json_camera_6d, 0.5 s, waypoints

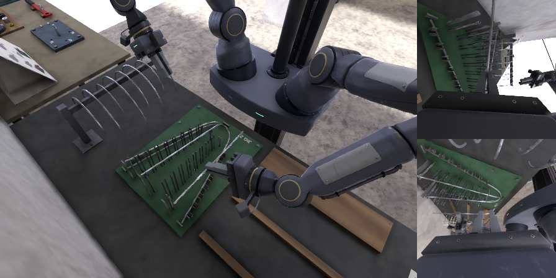R -134 -213 723, 48 79 38, 39 -58 71, 12. L 7 79 617, -80 -15 59, -20 -85 -49, 4. Base. Camera 684, -1 -59 -81
{"right": {"position": [-0.134, -0.213, 0.723], "rotation": [-0.788, 0.189, 0.586, 0.391, -0.582, 0.713], "gripper": 0.012}, "left": {"position": [0.007, 0.079, 0.617], "rotation": [-0.571, 0.511, -0.642, -0.204, -0.846, -0.492], "gripper": 0.004}, "base": [0.000, 0.000, 0.000]}

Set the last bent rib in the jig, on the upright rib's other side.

{"right": {"position": [-0.134, -0.213, 0.723], "rotation": [-0.787, 0.190, 0.587, 0.391, -0.582, 0.713], "gripper": 0.012}, "left": {"position": [-0.030, 0.068, 0.652], "rotation": [-0.526, 0.545, -0.653, 0.009, -0.764, -0.645], "gripper": 0.000}, "base": [0.000, 0.000, 0.000]}
